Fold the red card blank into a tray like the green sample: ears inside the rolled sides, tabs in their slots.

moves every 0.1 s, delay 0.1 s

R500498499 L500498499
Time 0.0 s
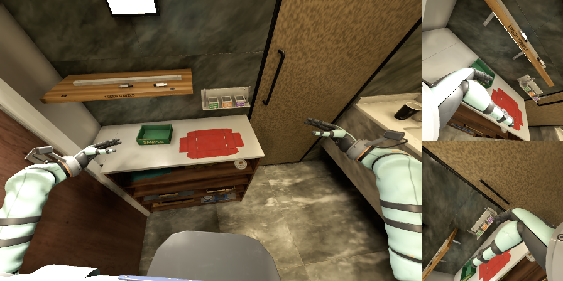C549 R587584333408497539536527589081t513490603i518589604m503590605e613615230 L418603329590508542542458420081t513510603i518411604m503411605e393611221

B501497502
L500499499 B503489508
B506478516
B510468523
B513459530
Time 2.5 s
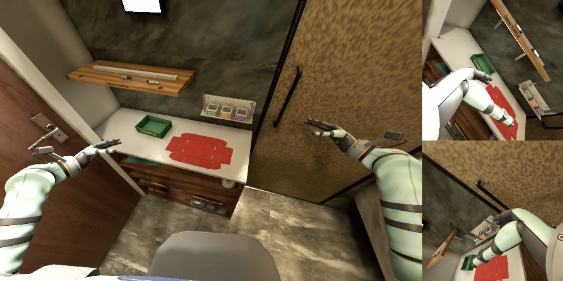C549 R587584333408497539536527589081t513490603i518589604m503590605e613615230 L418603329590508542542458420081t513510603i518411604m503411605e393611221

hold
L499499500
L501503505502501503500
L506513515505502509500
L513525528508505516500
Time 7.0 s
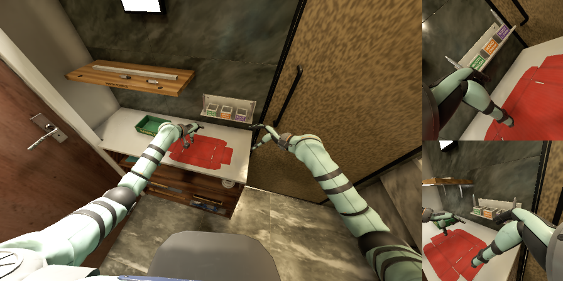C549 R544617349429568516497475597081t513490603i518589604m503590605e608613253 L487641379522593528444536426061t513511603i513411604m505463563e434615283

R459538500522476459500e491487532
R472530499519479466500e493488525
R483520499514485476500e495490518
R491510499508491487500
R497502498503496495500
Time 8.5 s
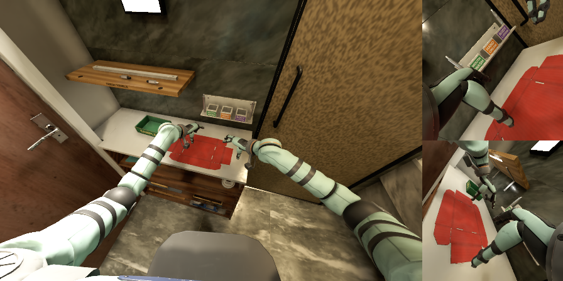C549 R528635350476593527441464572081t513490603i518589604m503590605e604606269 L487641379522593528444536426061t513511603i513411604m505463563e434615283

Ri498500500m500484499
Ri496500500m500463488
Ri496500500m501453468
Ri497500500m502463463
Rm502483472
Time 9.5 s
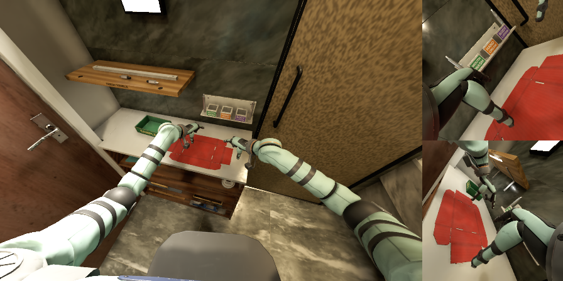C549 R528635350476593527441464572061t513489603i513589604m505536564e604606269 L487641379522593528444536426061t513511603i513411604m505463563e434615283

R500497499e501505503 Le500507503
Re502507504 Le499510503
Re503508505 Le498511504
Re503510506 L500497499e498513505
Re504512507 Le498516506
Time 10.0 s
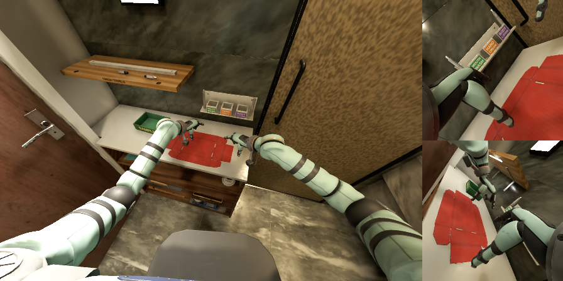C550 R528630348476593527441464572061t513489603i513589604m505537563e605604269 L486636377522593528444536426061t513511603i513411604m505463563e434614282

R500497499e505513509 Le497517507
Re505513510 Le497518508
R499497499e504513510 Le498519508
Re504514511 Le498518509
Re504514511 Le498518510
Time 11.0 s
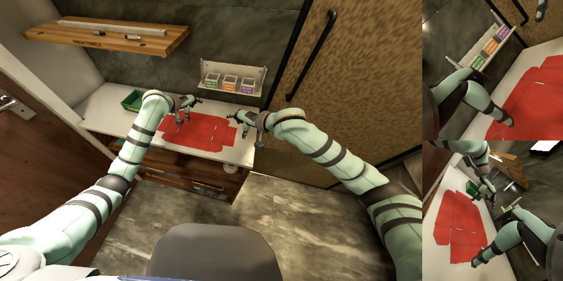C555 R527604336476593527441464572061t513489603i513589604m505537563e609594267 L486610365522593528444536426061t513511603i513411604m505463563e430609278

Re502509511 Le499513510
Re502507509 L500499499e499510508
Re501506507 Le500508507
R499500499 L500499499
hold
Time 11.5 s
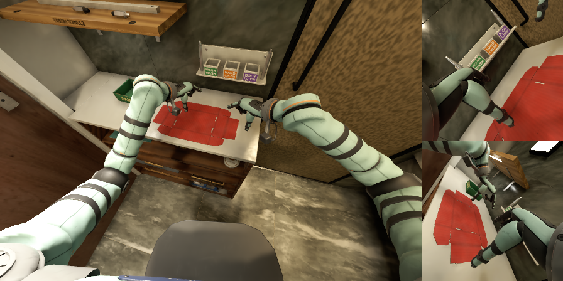C557 R527595330476593527441464572061t513489603i513589604m505537563e611590267 L485601360522593528444536426061t513511603i513411604m505463563e429607278

hold
hold
R500499499
hold
hold
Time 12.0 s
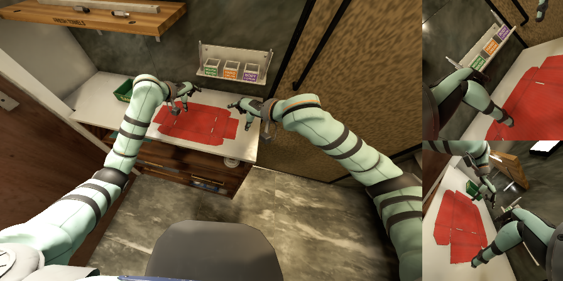C557 R527596331476593527441464572061t513489603i513589604m505537563e611590268 L485602360522593528444536426061t513511603i513411604m505463563e429608279

R491506512503497494500 L490502496498500501500t500495501i500505501
R483512525507493489500 L480505493496501503500t500491500i499510499
R480513530508492487500 L476506493496501504500t500489496i500511496
R480512530509492487500 L477506493496501504500t500487489i500512488
R481512530509492487500 L478506493495501504500t500489489i500508490
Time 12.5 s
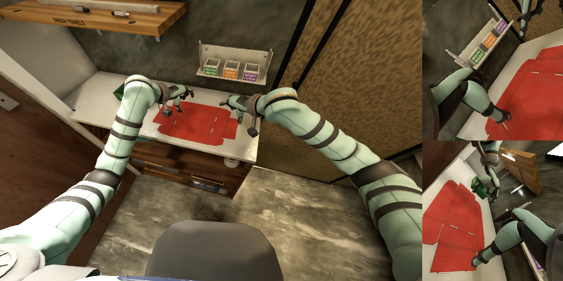C557 R520601342488593534429468562061t513489603i513589604m505537563e604589274 L477604357518596523441530425044t513500602i513423602m505463563e424607277

R482513529509492487500 L478505492495501504500t500492499i500506499m500500499e487499498
R481513529509492487500 L478505492496501503500t500500498i500500498
R481513530508492487500 L478505493496501503500t500498497i500501499
R481513530508492487500 L478505493495501504500t500492496i501508496m501500499
R481513529509492487500 L478506493495501504500t501483496i502516496m501500497
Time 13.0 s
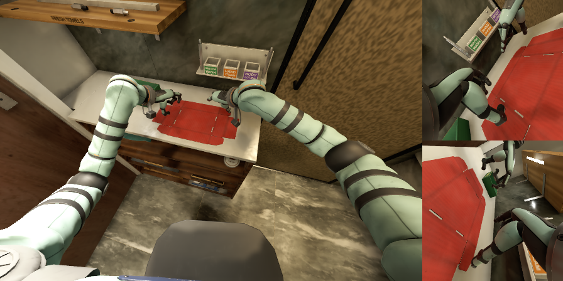C558 R510608359504588547414480546061t513489603i513589604m505537563e589585285 L465607353512598515438519424032t513491594i513430594m505463562e416606274

R482513529509492487500 L478506493496501504500t500502498i500499497m500500501
R482513529509491487500 L480505493496500504500t499506498i499494498
R482513529509491487500 L488502495497500502500
R483512527509493488500 Li499496500
R490506516506496493500 Lt500502500
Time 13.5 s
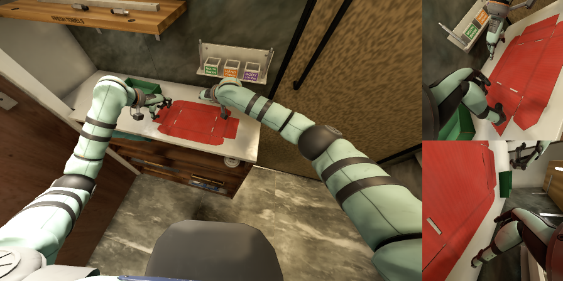C558 R501616376516577562404497529061t513489603i513589604m505537563e571580292 L455611350507599508437511423030t512490591i513432591m505463563e409603272

R498500504
hold
R501499498500500500500
hold
L500499499
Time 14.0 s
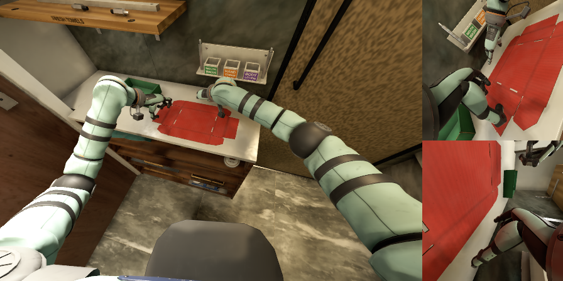C558 R499617379518574564404500527061t513489603i513589604m505537563e564578293 L455610350507599508437510423031t513491591i513431592m505463563e409603272

hold
hold
R502498498 L502498499
R503498498
R502498498
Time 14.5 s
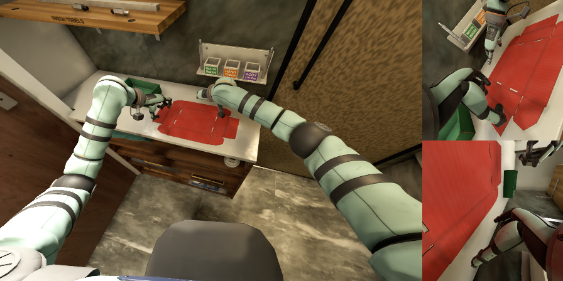C558 R499617379518574564404500527061t513489603i513589604m505537563e565578293 L455611350507599508437510423031t513491591i513431592m505463563e409603272

hold
hold
R504508499 L502499499
R506517500
R504516499 L502498499
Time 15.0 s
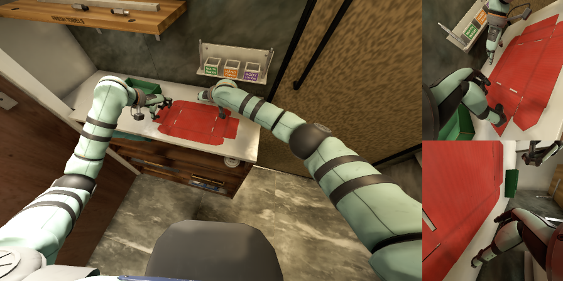C558 R500620379518574564404500527061t513489603i513589604m505537563e565579293 L456611350507599508437510423031t513491591i513431592m505463563e409603272

R501510495 L502498498
R498504488 L502499498
R496501481
R494501475t503500500 L502499499
R494499473t504500500 L503499500500501501500
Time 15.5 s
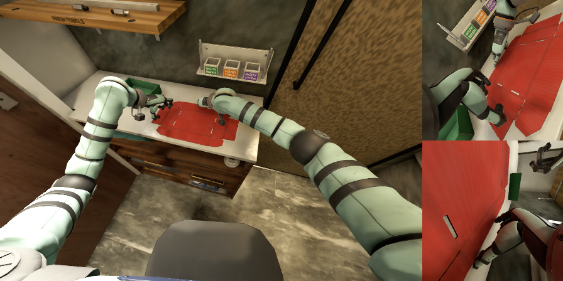C558 R499624374518574565404499527061t510489603i511589603m505537563e566583291 L456611350507599508437510423031t513491591i513431592m505463563e409604272

R496494481t505500501i503499501 L507500506498505503500
R498489489499500500500t505500501 L510501512495510506500
R500488486494502502500 L512501515494512507500e517484528
R501490478488504504500t500501500i499500500 L513501515494512507500
R501492474485504504500t498500500 L514501515495512507500
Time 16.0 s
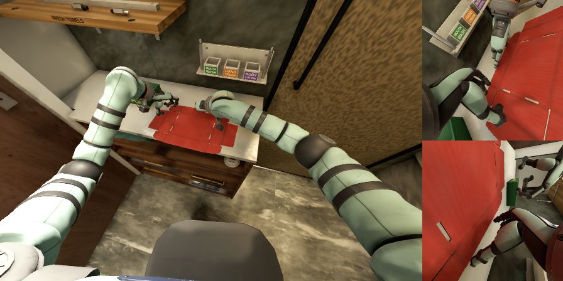C558 R497621364518579559404499529061t515490603i514589604m505537563e571586289 L461612355499600500425499433031t513491591i513431592m505463563e414599280

R500492474485504505500 L513501514495512507500
R500492474485505505500 L514501514495511507500
R500493474485505504500 L517502513495510506500
R500493474485505505500 L526503510497506505500
R500493474485505505500 L535504508498502504500
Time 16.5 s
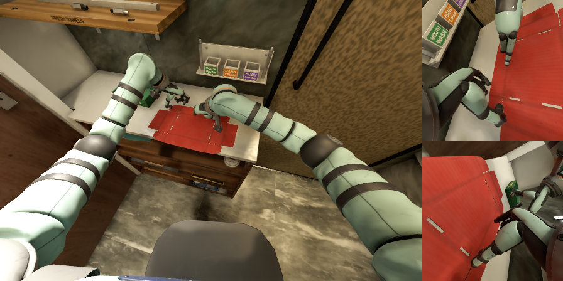C558 R497618349514593533407500538061t513489603i513589604m505537563e574585289 L468614363486599491414483451031t513491591i513431592m505463563e425588293

R501493474485504505500 L540505507499500503500
R501494476486504504500 L538505506499499503500
R500496485491503502500 L523502502
hold
L500498498501500500500
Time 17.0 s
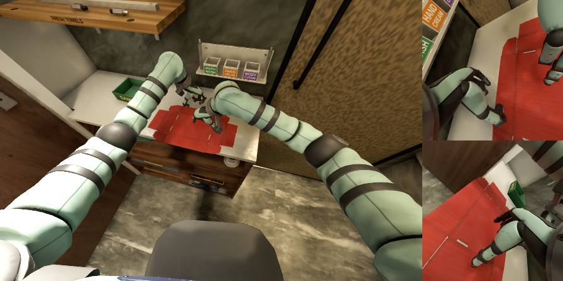C558 R496616338509599511410503544061t513489603i513589604m505537563e576585289 L484617367480597488415477452031t513491591i513431592m505463563e440583299

L499498499
hold
hold
hold
hold
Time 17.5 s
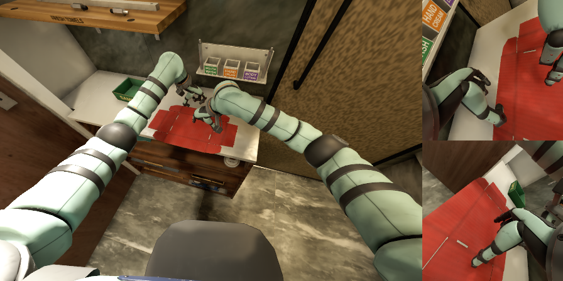C558 R496616338509599511410503544061t513489603i513589604m505537563e576585289 L485617367480597489415477452031t513491591i513431592m505463563e441583298

L499498498
R500499499
hold
hold
R500498499
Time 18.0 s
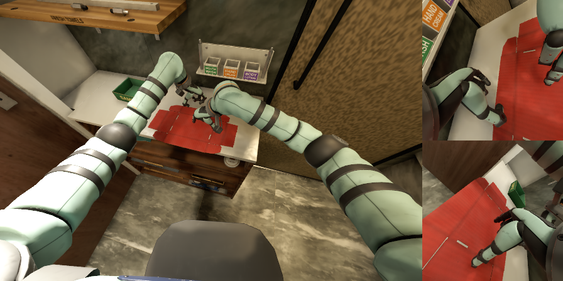C558 R496616338509599511410503544061t513489603i513589604m505537563e576585289 L484617367480597489415477452031t513491591i513431592m505463563e441583298

hold
R500504500 L500503500
R500515502 L501511502500501500500
R500519503500501501500 L501512502
R500515501 L500506500
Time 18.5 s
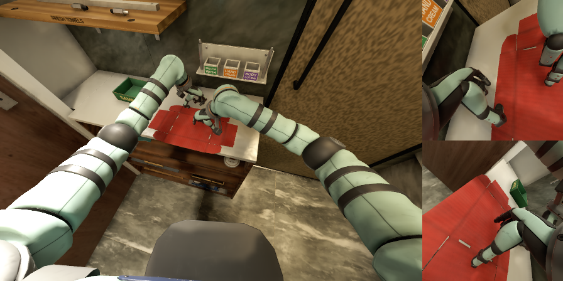C558 R496621339509599511410503544061t513489603i513589604m505537563e576586288 L485621368480597489415477453031t513491591i513431592m505463563e442583299

R501508499 L500500499
R501505499i501500500
hold
Rt501500500
Ri502499501
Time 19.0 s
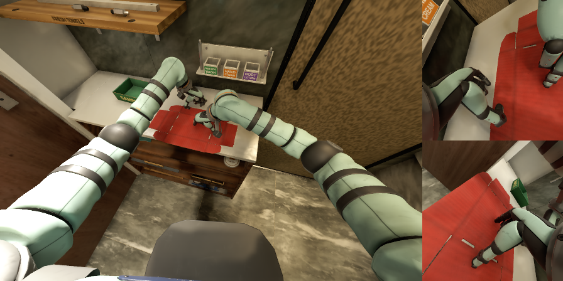C557 R496623340507599512410501544061t512489603i511589604m505537563e575589288 L485622369480597489415477453031t513491591i513431592m505463563e442583299

Ri503500500
hold
Ri503499501
hold
L499499500
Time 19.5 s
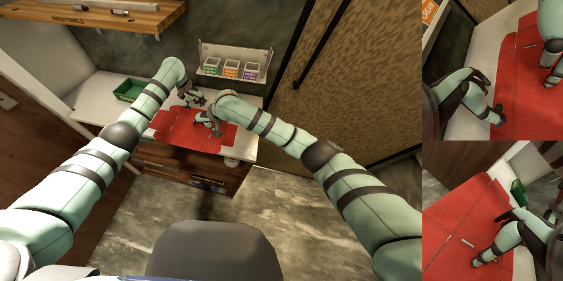C558 R496623340507599512410501544062t513489603i512590603m505537563e575589287 L485622369480597489415477453031t513491591i513431592m505463563e442583299

Rt501501500i503498501
L500498500
L500499500
R500505499 L500505499
R500507499i503497502 L499509498
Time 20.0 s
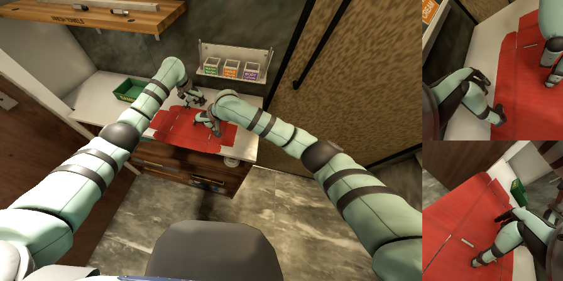C558 R496623340507599512410501544062t513489603i513590603m505537563e575589287 L485622369480597489415477453031t513491591i513431592m505463563e442583299

L498507497
Rt501502500 L498502495
L498500494
L497500493
Rt503502501i504496502 L497499494
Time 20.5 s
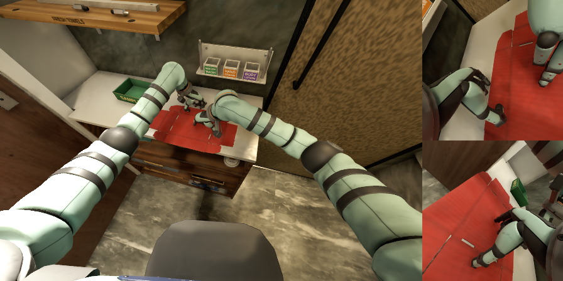C557 R496623340507599512410501545062t512489602i512590603m505537563e575589288 L484624367480597489415478452032t513491591i513430591m505463563e441586298

Rt502504501 L499498495
Rt502505501 L500496496
Rt502507502 L500494496i501505500
L499491495i501506499
Rt501507501 L499490495i501508499
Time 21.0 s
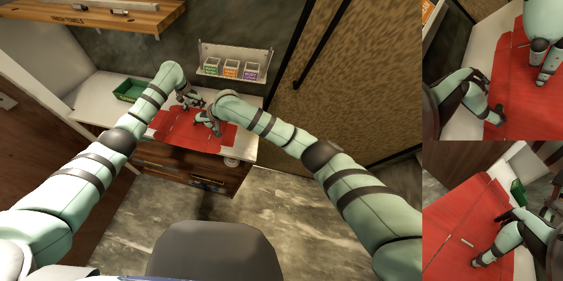C558 R496623340507599512410501544062t513488602i513590604m505537563e575589287 L483623366480597489415477452034t513491591i512425592m505463563e439586297

Rt501506501 L499489494i502509499
L499489494500502499500i502510498
Rt500505501i502495502 L498495504i502511498
L496503514499501500500i502511498
L492510513i500501500
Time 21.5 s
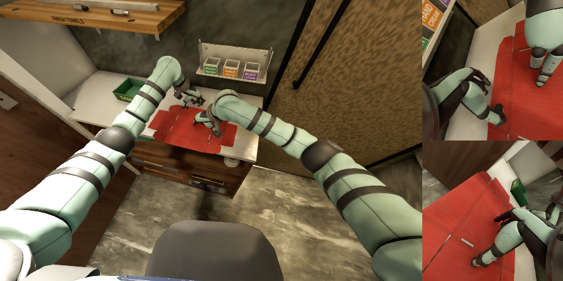C557 R496623340507599512410501545062t513490602i513590603m505537563e576589288 L483619367481598489415478453030t513491591i513434590m505463563e438585298

Ri503494502 L488514507i499496501
L491509503i499495501
L496502501
hold
Ri502493503 Li500499500
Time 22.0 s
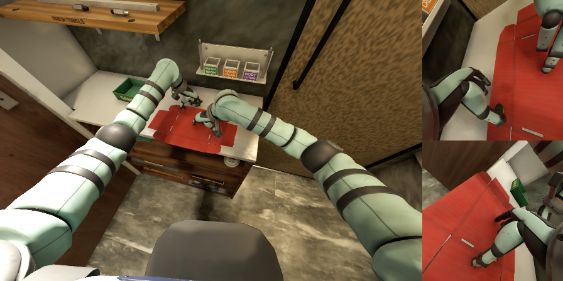C557 R496623340507599512410501544062t513489602i513591603m505537563e575589288 L479624370481597489415478453031t513491591i513431591m505463563e440583299

Ri502492503
hold
hold
Ri502492503 L499500500
hold
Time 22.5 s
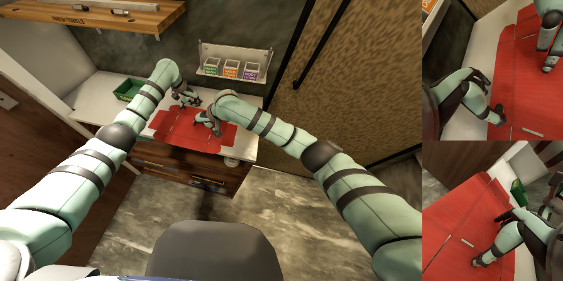C557 R496623340507599512410501544061t513489602i513590603m505537563e575589288 L479624370481597489415478453032t513491591i513430591m505463563e440583299

hold
Ri502492503 L500499500
hold
Ri502492503
L504498499
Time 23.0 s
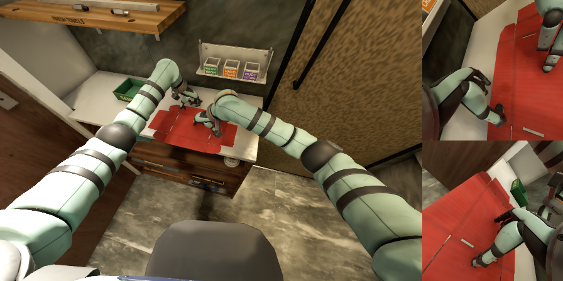C557 R496623340507599512410501544061t513489602i513589604m505537563e575589288 L479624370481597489415478453032t513491591i513430591m505463563e440583299

R501508500 L513497496
R501509500i502492503 L516498495
L509503497
L502506498
Ri502491503 L499504497
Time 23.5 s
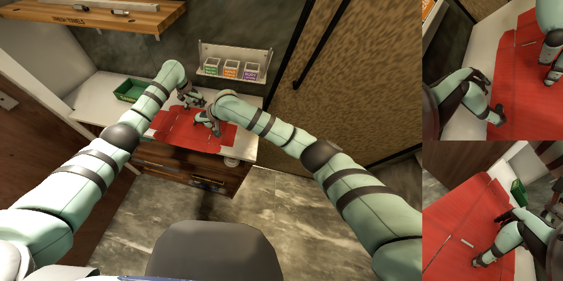C557 R496623340507599512410501544061t513489602i513589604m505537563e575589288 L484624369481597489415478453032t513491591i513430591m505463563e442584299

L498502495
L497501493
L497501493500500501500
L497500495
L498498496i500502501
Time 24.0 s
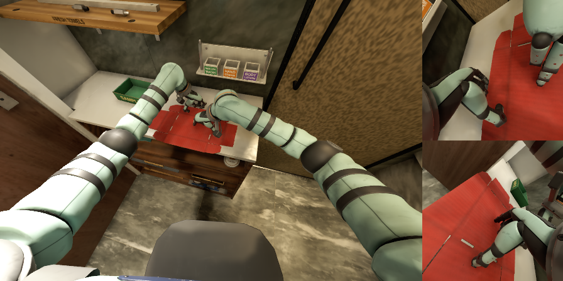C557 R496623340507599512410501544061t513489602i513589604m505537563e575589288 L484624366481598489415478452033t513491591i512428591m505463563e440587298

L499496497i500504501
L499494497i501506501
L499492496i501507500
L499490495i501508500
L498489494i501509499
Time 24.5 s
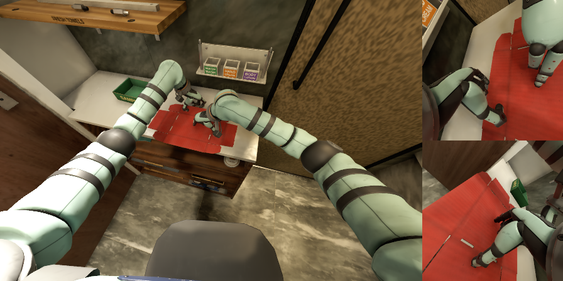C558 R496623340507599512410501544061t513489602i513589604m505537563e575589288 L483621365480597489415478452034t513491591i512426592m505463563e439587297

L497492498i501510499
L497499509i502510499
L494505515i502510498
L489511512
L488513507i499498500
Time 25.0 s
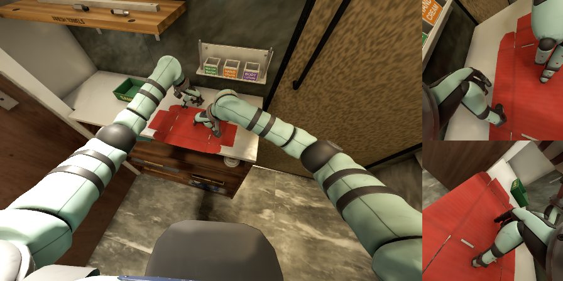C557 R496623340507599512410501544061t513489602i513589604m505537563e575589288 L481621369480597489415477453029t513491591i514436591m505463563e440584299

L493508502i499495501
Li499494501
Ri503491503 L499499500
hold
hold
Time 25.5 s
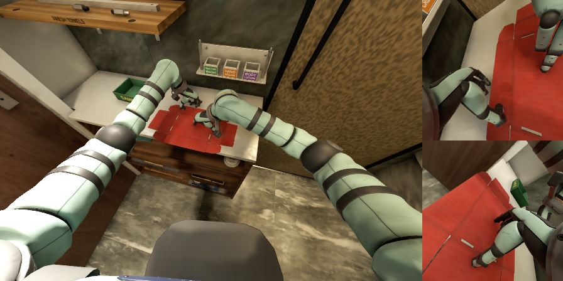C557 R496623340507599512410501544061t513489602i513589604m505537563e575589288 L479624370480597489415477453032t513491591i513431592m505463563e440584299

L510498498
L519497497
L514501497
L504506498
L499506497
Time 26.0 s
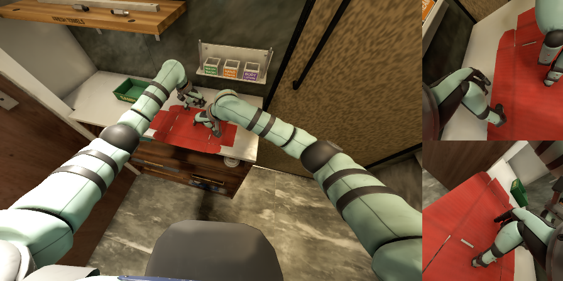C557 R496623340507599512410501544061t513489602i513589604m505537563e575589288 L484624369480597489415477453032t513491591i513430592m505463563e442584299

L498503495
Ri502490503 L498502494
L497502493
L497501494
L498500496
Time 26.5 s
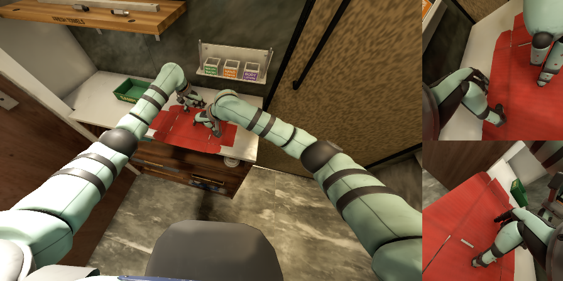C557 R496623340507599512410501544061t513489602i513589604m505537563e575589288 L484624367481598490415478452033t513491591i512428591m505463563e440587298

L499497496i500503501
Rt501505500 L499494496i501505501
L498492496i501506500
L498491496i501508500
L498491495i501508499
